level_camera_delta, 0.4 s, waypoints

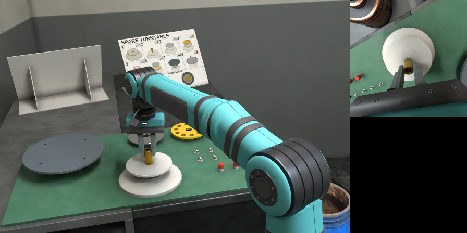R -114 591 1074, 0 100 0, -100 0 4, 23. Camera 701, -2 41 91, 100 5 0

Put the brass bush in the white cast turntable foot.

R500526500500500500477
